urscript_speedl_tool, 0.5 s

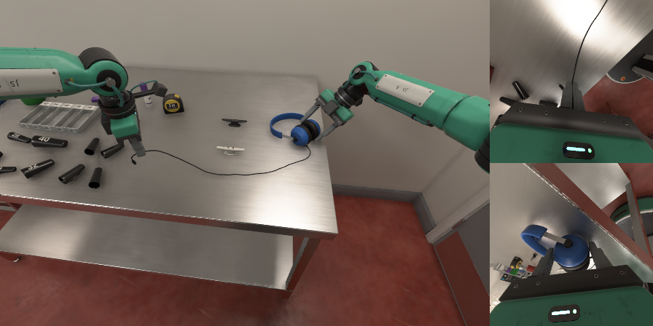R 218 511 610, -58 81 -6, 56 34 -75, 69. L -263 430 427, 1 100 0, 36 0 -93, 1. Camera 1401, 0 74 67, 100 0 0

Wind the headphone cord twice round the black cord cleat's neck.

speedl(in_tool([0.000, 0.000, 0.000, 0.00, 0.00, 0.00]), a=5) # right
rq_move(117) # right
speedl(in_tool([0.097, -0.025, -0.237, 0.05, 0.02, 0.21]), a=5) # left
rq_move(255) # left
